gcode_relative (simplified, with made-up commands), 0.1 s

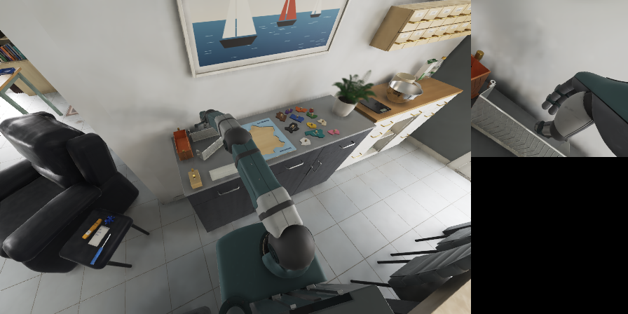R 870 193 119, 25 9 -96, 95 16 26, 23, tips 15 27 124, 21 65 125, 4 66 125. Base. Head -12 52. Camera 14 158 809, 61 -13 -78, -21 -98 0

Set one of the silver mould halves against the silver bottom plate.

G91 G1 X-2.9 Y0.7 Z-7.8 A-0.3 B0.6 C0.1 S22.8
